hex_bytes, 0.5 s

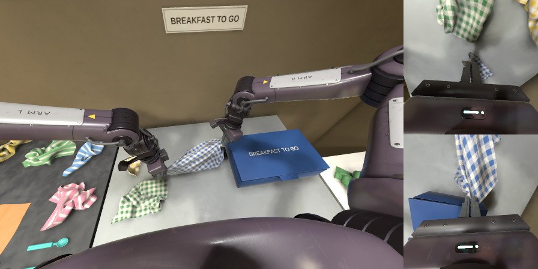R 105 527 361, -13 99 -5, -41 -1 91, 2. L -155 528 230, 13 99 4, -41 2 91, 2. Base. Head -8 52. Camera 668, 0 79 61, 100 0 0

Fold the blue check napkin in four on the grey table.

8506D4A0E80D7656FCF588CA5F99F17D788D6E8F72800800800800800
